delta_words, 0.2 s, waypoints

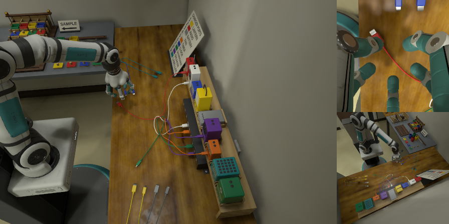R -225 804 774, 5 99 11, 78 3 -63, 52, tips 0 -34 147, 32 -11 147, 20 28 147, -20 28 147, -32 -11 147. Base. Camera 906, 1 78 63, 100 -1 0

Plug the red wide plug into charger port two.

R left 13 down 21 near 6 tipnear 8 ccw 5 tipright 1 close 1t500500500i499500500m499499500r500500500l500500500 B500500500
